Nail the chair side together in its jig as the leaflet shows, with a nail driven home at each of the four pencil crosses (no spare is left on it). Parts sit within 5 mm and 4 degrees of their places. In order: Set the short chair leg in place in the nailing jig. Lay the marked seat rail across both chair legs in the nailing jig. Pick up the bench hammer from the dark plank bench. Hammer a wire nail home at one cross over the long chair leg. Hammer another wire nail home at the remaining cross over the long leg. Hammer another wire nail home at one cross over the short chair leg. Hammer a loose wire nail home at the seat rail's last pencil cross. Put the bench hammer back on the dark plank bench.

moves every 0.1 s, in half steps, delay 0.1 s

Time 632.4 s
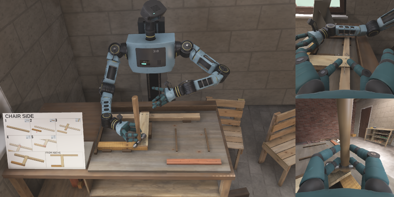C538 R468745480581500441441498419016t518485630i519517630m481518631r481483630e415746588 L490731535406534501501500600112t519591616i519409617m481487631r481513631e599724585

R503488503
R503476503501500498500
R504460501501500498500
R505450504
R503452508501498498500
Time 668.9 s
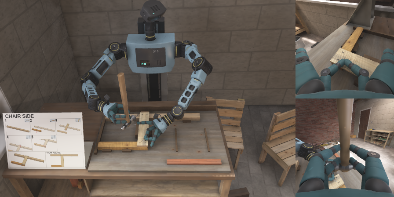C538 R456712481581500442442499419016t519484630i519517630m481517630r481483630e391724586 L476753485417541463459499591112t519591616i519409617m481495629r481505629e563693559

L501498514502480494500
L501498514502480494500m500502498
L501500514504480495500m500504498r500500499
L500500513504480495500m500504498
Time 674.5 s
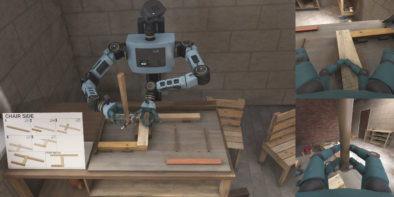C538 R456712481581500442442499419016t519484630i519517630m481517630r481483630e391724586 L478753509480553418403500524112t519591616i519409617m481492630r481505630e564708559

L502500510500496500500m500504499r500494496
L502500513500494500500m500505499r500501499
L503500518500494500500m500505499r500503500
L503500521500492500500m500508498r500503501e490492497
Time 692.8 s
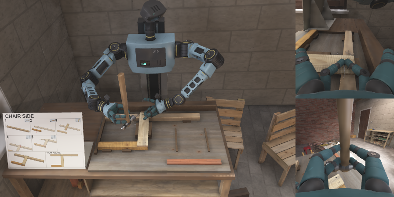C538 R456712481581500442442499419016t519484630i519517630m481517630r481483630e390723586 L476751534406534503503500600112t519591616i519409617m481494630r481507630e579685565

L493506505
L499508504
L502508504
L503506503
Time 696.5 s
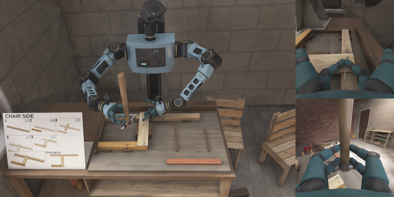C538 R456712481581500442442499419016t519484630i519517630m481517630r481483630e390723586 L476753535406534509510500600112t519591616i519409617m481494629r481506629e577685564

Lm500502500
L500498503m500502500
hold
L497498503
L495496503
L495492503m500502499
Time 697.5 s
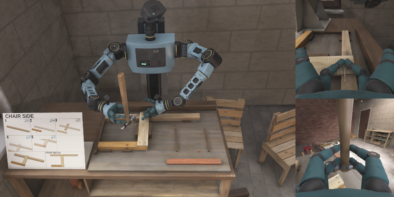C538 R456712481581500442442499419016t519484630i519517630m481517630r481483630e390723586 L476751535406534509510500600112t519591616i519409617m481493630r481507630e577684564

L526496501500498506500
L530498499500498506500
L531500500500498506500
L531500500500498506500
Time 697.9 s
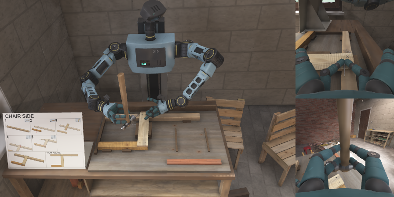C538 R456712481581500442442499419016t519484630i519517630m481517630r481483630e390723586 L481750534405531508509500600112t519591616i519409617m481493630r481507630e581685566

L530500502500498506500
L526500501499498504500
L520500501
L513500500500500503500
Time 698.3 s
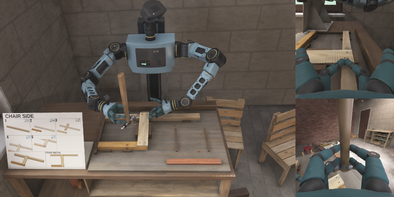C538 R456712481581500442442499419016t519484630i519517630m481517630r481483630e390723586 L485750534404528507508500600112t519591616i519409617m481493630r481507630e584686568

hold
hold
hold
Lm500493501r500507502
hold
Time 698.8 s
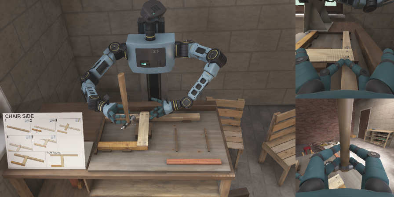C538 R456712481581500442442499419016t519484630i519517630m481517630r481483630e390723586 L486751534404528507508500600112t519591616i519409617m481493630r481507630e584686568

hold
L500498503
hold
Lr500501500
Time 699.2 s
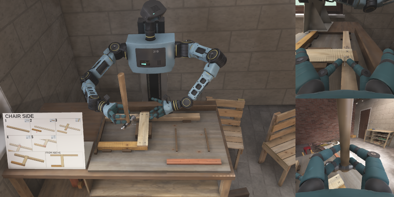C538 R456712481581500442442499419016t519484630i519517630m481517630r481483630e390723586 L486750534404528507508500600112t519591616i519409617m481486631r481514631e584686568

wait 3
L500502503
L500504503
L500508503
L500512503
L500512503
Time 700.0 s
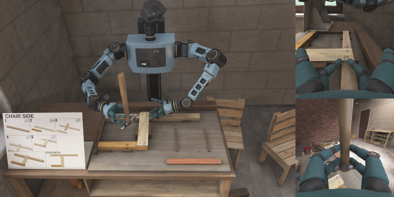C538 R456712481581500442442499419016t519484630i519517630m481517630r481483630e390723586 L486751534404527507508500600112t519591616i519409617m481486631r481514631e584687568

L500512503
L500510503
L500508503
L500504503
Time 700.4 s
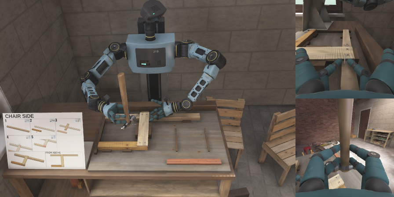C538 R456712481581500442442499419016t519484630i519517630m481517630r481483630e390723586 L486754534404527508508500600112t519591616i519409617m481486631r481514631e584689567

L500502503
hold
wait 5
Lm500506500r500494500
hold
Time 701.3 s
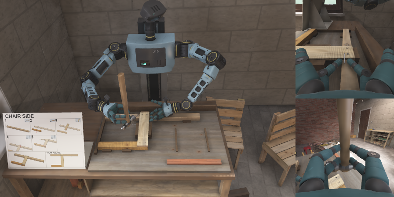C538 R456712481581500442442499419016t519484630i519517630m481517630r481483630e390723586 L486755534404528507508500600112t519591616i519409617m481486631r481514631e584689567

hold
hold
hold
hold
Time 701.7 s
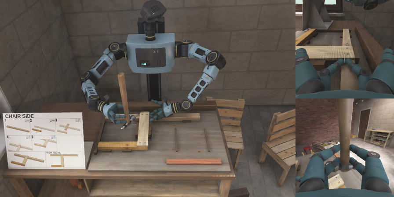C538 R456712481581500442442499419016t519484630i519517630m481517630r481483630e390723586 L486755534404528507508500600112t519591616i519409617m481492631r481508632e584689567

hold
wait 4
L503498503
L507498504500500503500
L509498505
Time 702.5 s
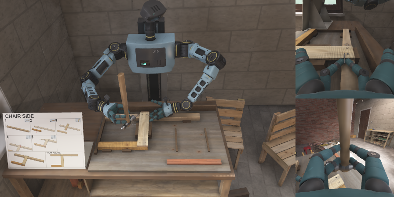C538 R456712481581500442442499419016t519484630i519517630m481517630r481483630e390723586 L486755534404528507508500600112t519591616i519409617m481492631r481508632e584689567

L510500506499500504500
L510500506499500504500
L510502503500500506500
L509502505
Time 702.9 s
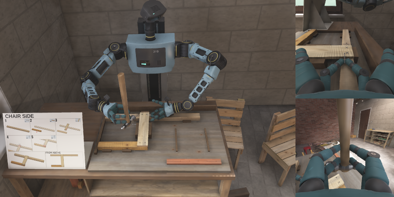C538 R456712481581500442442499419016t519484630i519517630m481517630r481483630e390723586 L488755534403525507508500600112t519591616i519409617m481492631r481508632e586691568

L507502504500498503500
L506502505500498503500
L506502505500498503500
L505502504499500504500
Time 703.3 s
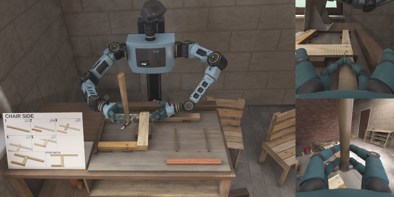C538 R456712481581500442442499419016t519484630i519517630m481517630r481483630e390723586 L489755535403523507507500600112t519591616i519409617m481492631r481508632e586691568

L503500503499500504500
hold
hold
Lr500499499
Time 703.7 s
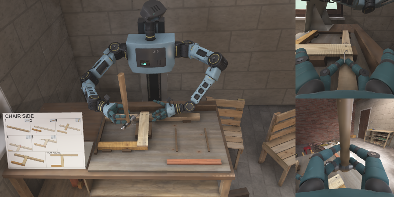C538 R456712481581500442442499419016t519484630i519517630m481517630r481483630e390723586 L489756535402521507507500600112t519591616i519409617m481492631r481508632e587693568

hold
hold
Lm500493500r500507500
Lm500493499
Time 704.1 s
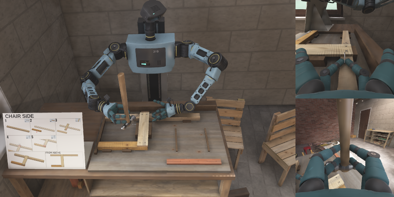C538 R456712481581500442442499419016t519484630i519517630m481517630r481483630e390723586 L489756535402521506507500600112t519591616i519409617m481491631r481508631e587693568

Lm500493500r500508500
Lm500498500r500503500
Lr500499500
Lm500501500r500498500
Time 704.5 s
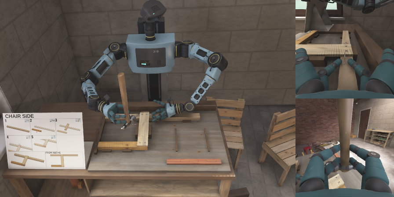C538 R456712481581500442442499419016t519484630i519517630m481517630r481483630e390723586 L489756535402521507507500600112t519591616i519409617m481486631r481514631e587693568

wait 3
R513508500
R528522498498502499500
R551544493500504500500
R566560491500506500500
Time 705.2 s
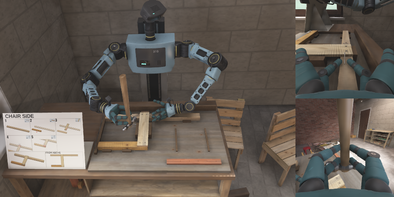C538 R459715480581499441441499419016t519484630i519517630m481517630r481483630e391724586 L489755535402521506507500600112t519591616i519409617m481486631r481514631e587693568

R576570488500508500500
R576572488500508500500
R569570490500506500500
R559566493500506500500
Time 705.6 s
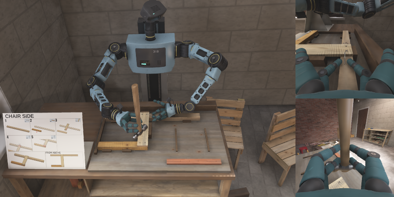C538 R471728477578500438438499422016t519484630i519517630m481517630r481483630e399730584 L490756535402521506507500600112t519591616i519409617m481486631r481514631e587693568

R538552496
R518536500 L500500503
R505518504
hold
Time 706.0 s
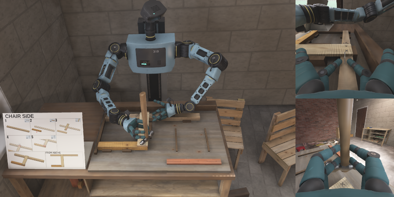C538 R478737476577500436436499423016t519484630i519517630m481517630r481483630e407737583 L490756535402521506507500600112t519591616i519409617m481486631r481514631e587693568

hold
L500498503
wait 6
Re497490495
Re489480491
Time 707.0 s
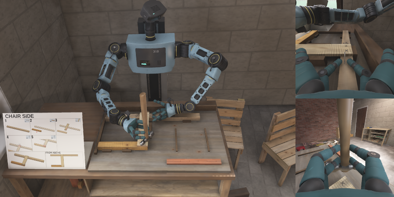C538 R478737476577500436436499423016t519484630i519517630m481517630r481483630e407736583 L490756535402521506507500600112t519591616i519409617m481486631r481514631e587693568

Re485474490
Re486472488
Re488472490
hold
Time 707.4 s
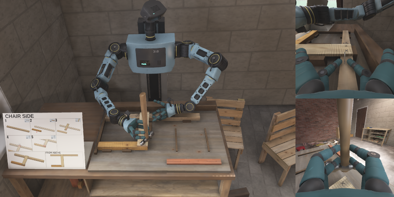C538 R478737476577500436436499423016t519484630i519517630m481517630r481483630e405733582 L490756535402521507507500600112t519591616i519409617m481486631r481514631e587693568

hold
R497496503
hold
hold
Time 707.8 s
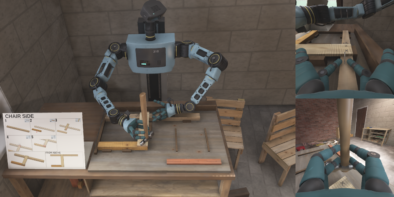C538 R478737476577500436436499423016t519484630i519517630m481517630r481483630e403731581 L490756535402521507507500600112t519591616i519409617m481486631r481514631e587693568

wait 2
R500504503
R500512503
R500522503
R500528503501500498500
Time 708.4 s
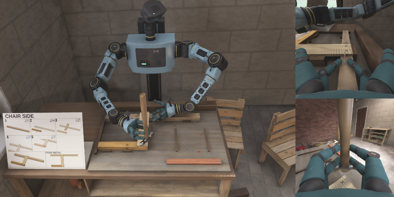C538 R478739476577500436436499423016t519484630i519517630m481517630r481483630e404732581 L490756535402521507507500600112t519591616i519409617m481486631r481514631e587693568

R500528503e525526505
R500522503
R499514504
R500506503
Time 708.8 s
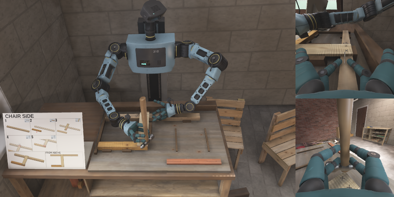C538 R478744476577500436436500423016t519484630i519517630m481517630r481483630e407735582 L490756535402521507507500600112t519591616i519409617m481486631r481514631e587693568

hold
hold
hold
R499498504
Re511510502
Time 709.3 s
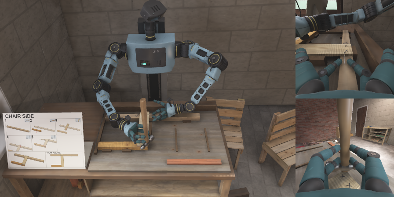C538 R478745476577500436436500423016t519484630i519517630m481517630r481483630e408736583 L490756535402521507507500600112t519591616i519409617m481486631r481514631e587693568

R499500504
hold
R500500503
hold
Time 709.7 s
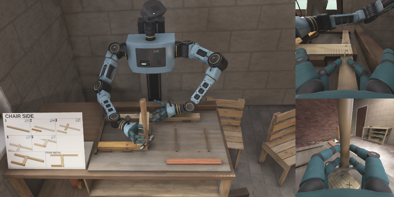C538 R478745476577500436436500423016t519484630i519517630m481517630r481483630e409738583 L490756535402521506507500600112t519591616i519409617m481486631r481514631e587693568

R500498503
Re511506499
hold
hold
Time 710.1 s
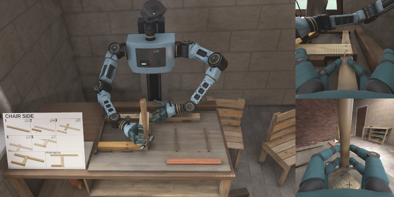C538 R478746476577500436436500423016t519484630i519517630m481517630r481483630e409738583 L490756535402521507507500600112t519591616i519409617m481486631r481514631e587693568

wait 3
R499498504
hold
R500500503
Re513508500
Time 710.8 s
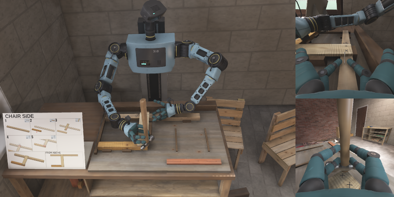C538 R478746476577500436436500423016t519484630i519517630m481517630r481483630e410739584 L490756535402521507507500600112t519591616i519409617m481486631r481514631e587693568

R499500502
hold
hold
hold
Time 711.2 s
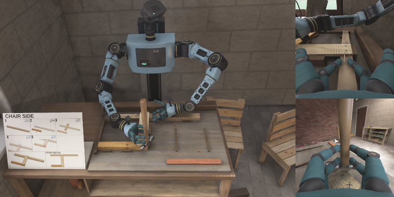C538 R478746476577500436436500423016t519484630i519517630m481517630r481483630e411740584 L490756535402521506507500600112t519591616i519409617m481486631r481514631e587693568

R497492503
R496478505
R488452508
R476424516
R459408526
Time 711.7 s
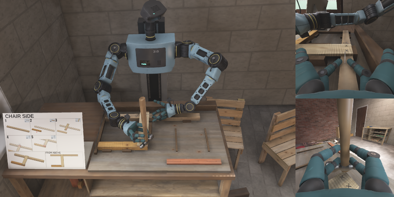C538 R476740477577500436436500423016t519484630i519517630m481517630r481483630e406737584 L490756535402521507507500600112t519591616i519409617m481486631r481514631e587693568

R447406531
R451422529498498499500
R463442521e458468509
R481468513e479480503
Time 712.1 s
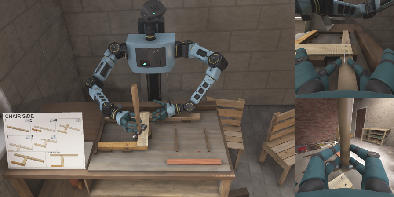C538 R468727481577500436436500423016t519484630i519517630m481517630r481483630e396732586 L490756535402521507507500600112t519591616i519409617m481486631r481514631e587693568

Re493490499
R499494504
hold
hold
hold
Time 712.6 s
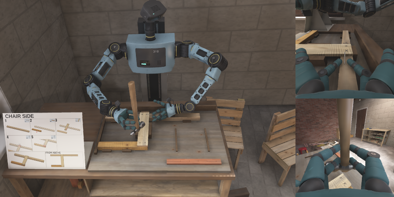C538 R466724482577499437437500423016t519484630i519517630m481517630r481483630e393729587 L490756535402521507507500600112t519591616i519409617m481486631r481514631e587693568

L497496503
L495496503501500496500
Rt499525487i501464478m501462476r501537477 L492496503499500492500
L490496502499502489500
L487496502499502489500
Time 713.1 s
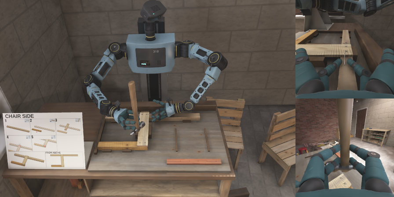C538 R466725482577499437437500423016t518484630i519517630m481517630r481483630e393729587 L488755535403525507507500600112t519591616i519409617m481486631r481514631e586691568

L487496502499502489500
L489498504498502490500
L490498502
L492500503500500497500
